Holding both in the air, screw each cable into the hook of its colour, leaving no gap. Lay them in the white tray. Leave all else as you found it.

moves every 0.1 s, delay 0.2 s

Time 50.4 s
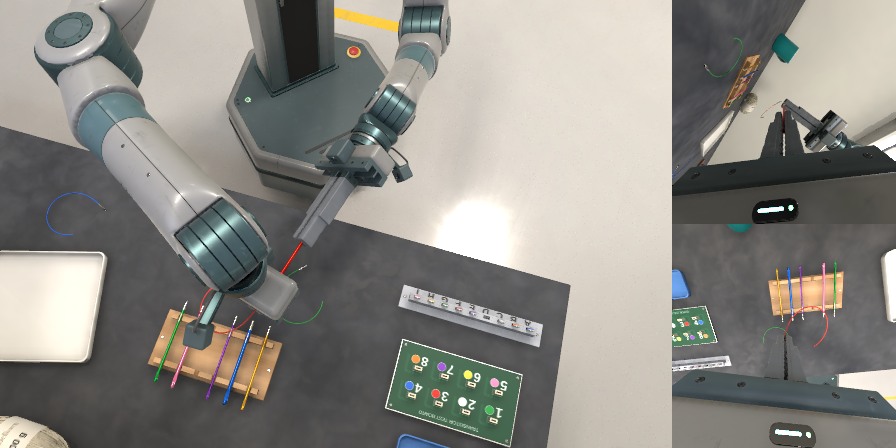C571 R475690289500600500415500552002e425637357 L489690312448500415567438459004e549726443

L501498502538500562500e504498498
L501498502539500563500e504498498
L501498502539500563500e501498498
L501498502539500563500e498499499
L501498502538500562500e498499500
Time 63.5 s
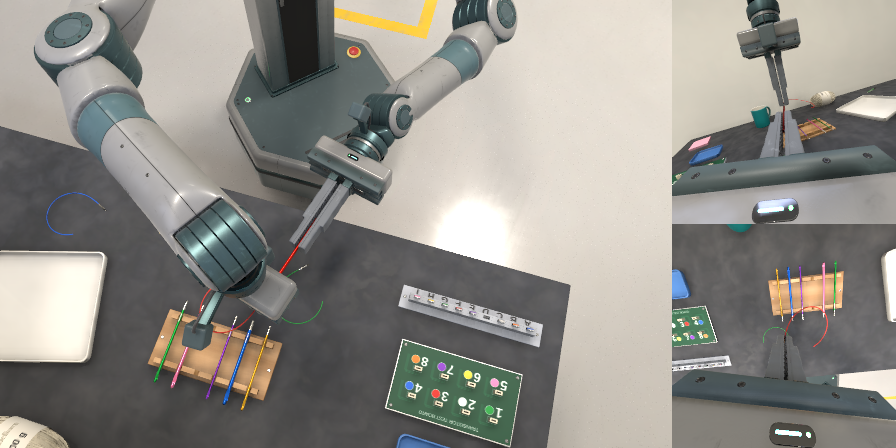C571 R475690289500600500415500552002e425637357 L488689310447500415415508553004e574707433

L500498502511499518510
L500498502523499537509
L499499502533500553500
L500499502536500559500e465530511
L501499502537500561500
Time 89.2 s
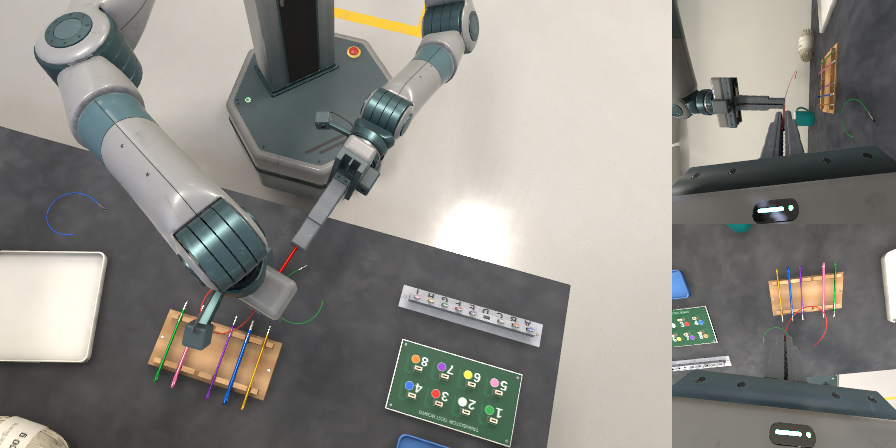C571 R475690289500600500415500552002e425637357 L488689310448500415495600503004e561719438

L500499502460500435500e507492496
L500499501460500435500e504495497
L500499501460500435500e503496497
L501499501460500436500e503496497
L501499501460500435500e503496498
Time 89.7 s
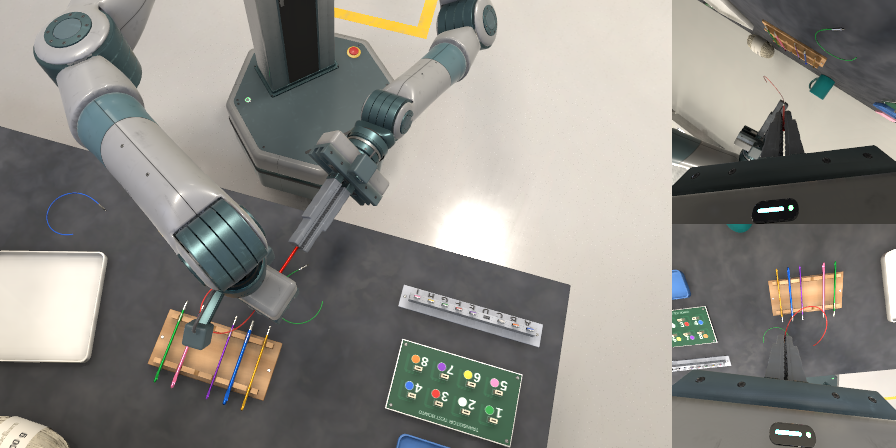C571 R474690289500600500415500552002e425637357 L488689310447500415571556456004e568714436

L501499502460500435500e503495498
L501499502460500435500e503495498
L501499501460499435500e503495498
L500499501460499435500e503495497
L500499501460499435500e502495497
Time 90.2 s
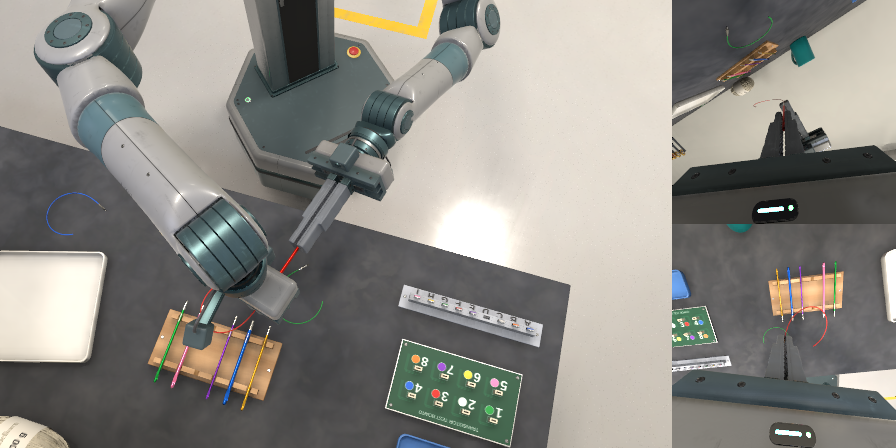C571 R475690289500600500415500552002e425637357 L488689310447500415577457452004e569713436

L501499501460500435500e502496497
L501499501460500435500e501496498
L501499501460499435500e501496498
L501498501460499435500e501496498
L500499501460499435500e501496497
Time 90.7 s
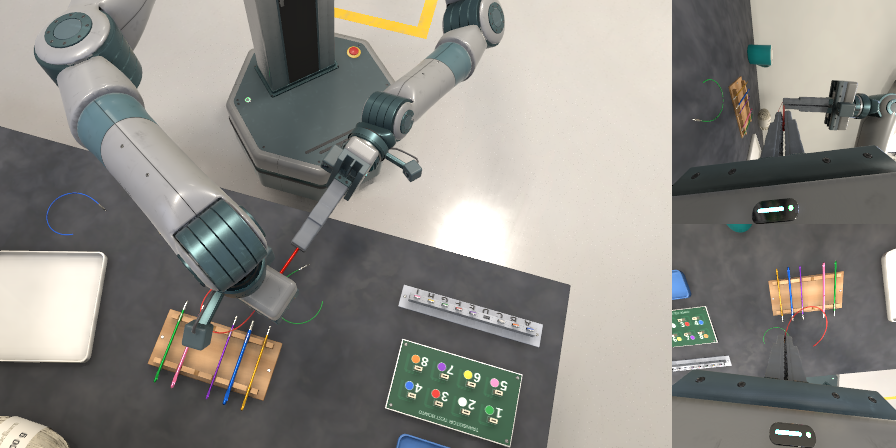C571 R475690289500600500415500552002e425637357 L488689310447500415507400496004e570711435

L501498501460499435500e501496497
L501498501460499435500e501497498
L501498501460499435500e502495497
L501498501460499435500e507489495
L501499501459499435500
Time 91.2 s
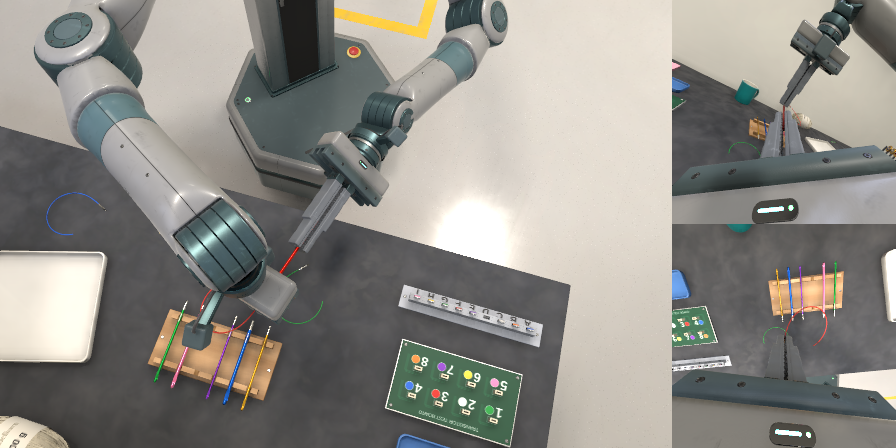C571 R475690289500600500415500552002e425637357 L488689310447500415431442543004e572710435

L501499501461500438500
L500499501472500455500
L500498502484499474500
L500498502493499489500
hold
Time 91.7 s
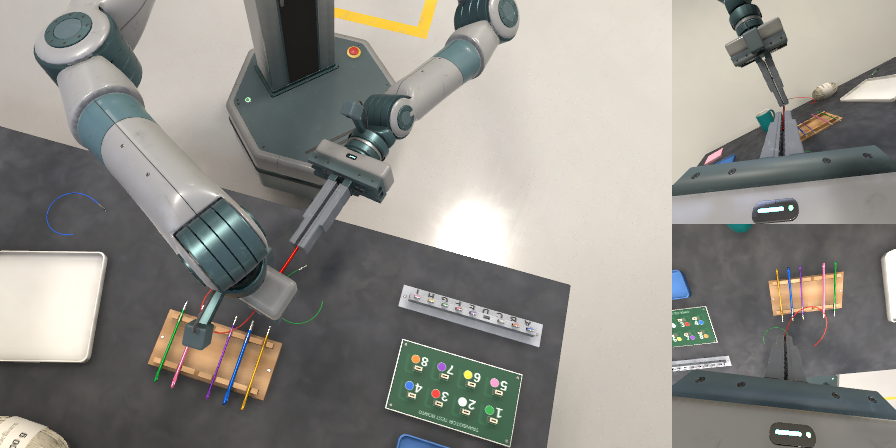C571 R475690289500600500415500552002e425637357 L488689310447500415419531551004e575706433

hold
hold
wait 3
L500499501512500520510
L500499501524500540509
L500499501534500555500e469528510
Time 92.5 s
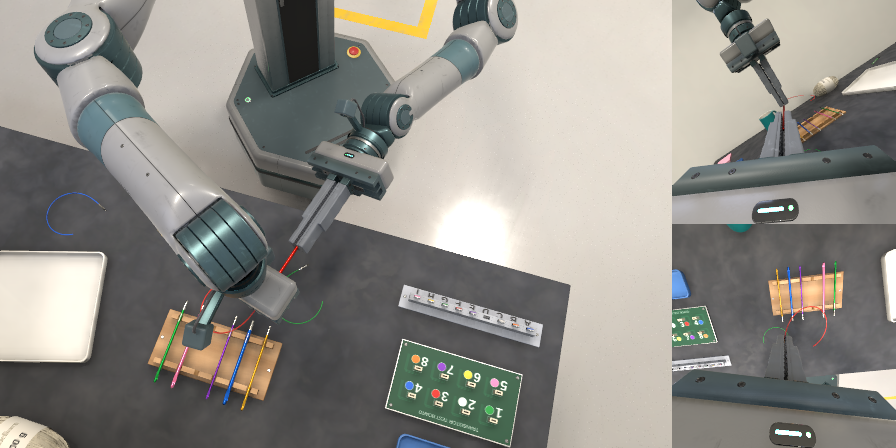C571 R475690289500600500415500552002e425637357 L488689310447500415421537549004e575707433

L501499502538500562500
L501498502539500564500
L501499502540500565500
L500499502540500565500
L500499502540500565500e458517509
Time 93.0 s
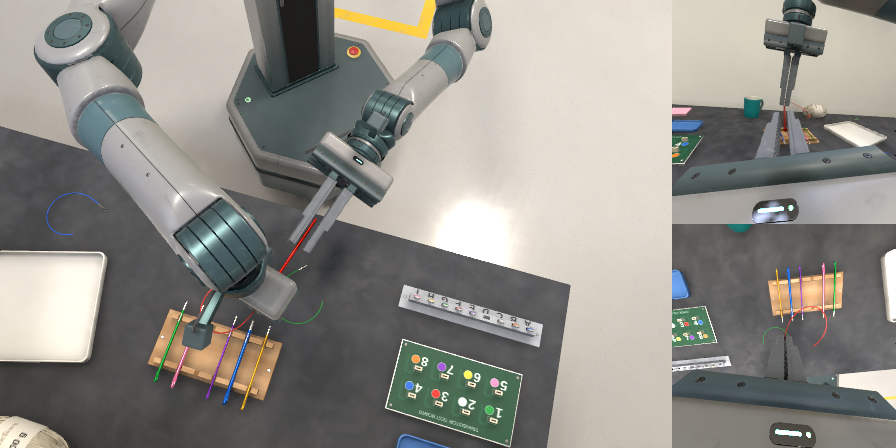C571 R474690289500600500415500552002e425637357 L488689310447500415422461548013e564716437

L500499502540499564500e474509505
L501499502540499564500e489503502
L501499502540499565500e496500500
L501498502540500565500e499499499
L501498501539500565500e500498499
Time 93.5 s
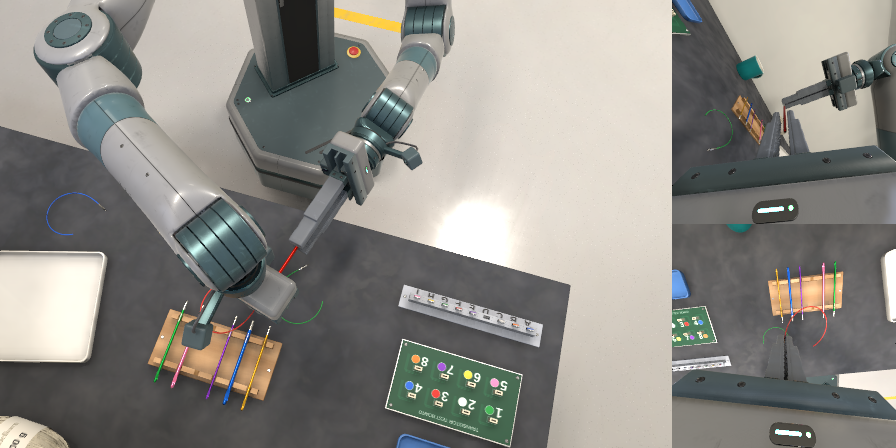C571 R474690289500600500415500552002e425637357 L488689310447501415489401506013e550723441

L500498501540500565500e500498498
L500498501540500565500e501498498
L500498502540500565500e501499498
L501498502540500565500e501499499
L501499502540500565500e501499499
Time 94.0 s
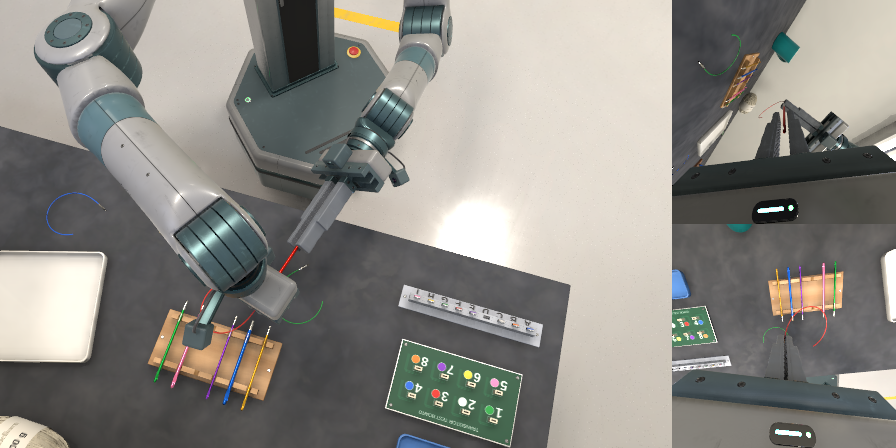C571 R474690289500600500415500552002e425637357 L488689310447500415567439458013e549724441

L501499502540500565500e501498499
L500499502540500565500e500498499
L500499501540500565500e500498499
L500498501541500566500e500498498
L500498501541500566500e501498498
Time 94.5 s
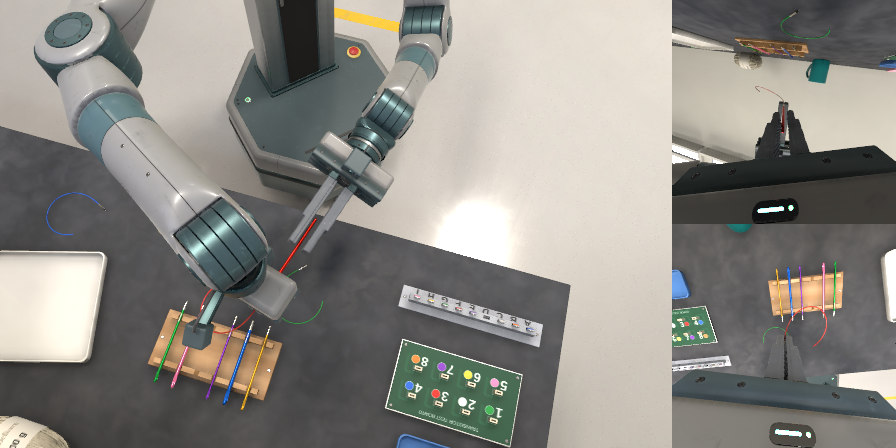C571 R475690289500600500415500552002e425637357 L488689310447500415579538451013e549724441

L501498502541500565500e501499498
L501498502540500565500e501499499
L501498502540500565500e500499499
L500499502540500565500e500498499
L500499502539500562500e501498498
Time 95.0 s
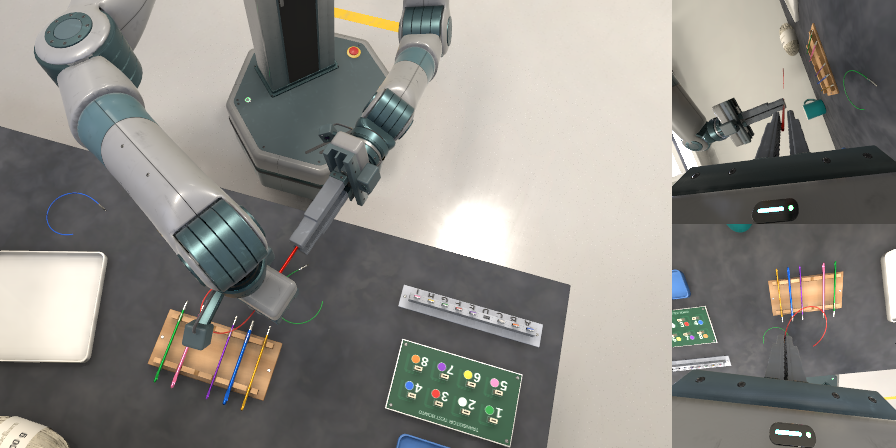C571 R474690289500600500415500552002e425637357 L488689310447500415511599493013e549724441

L500499502529500545500e501498498
L500499502517500526500
hold
L500498501502500504487
hold
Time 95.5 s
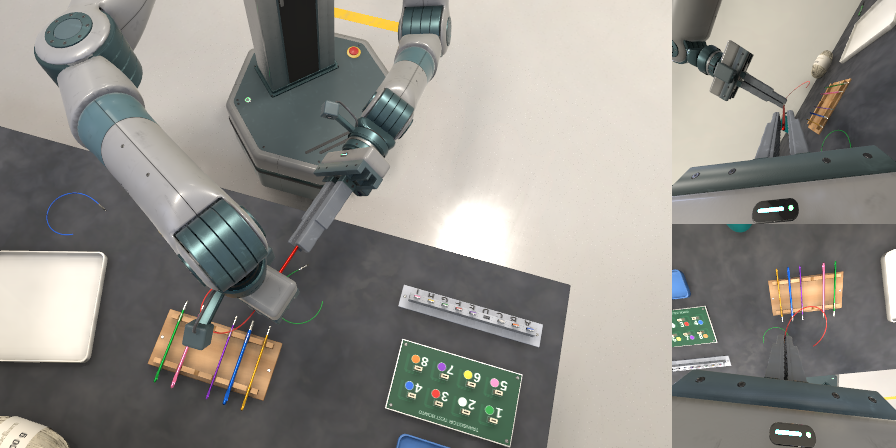C571 R474690289500600500415500552002e425637357 L488689310447500415444575535013e549724441

hold
hold
hold
hold
hold
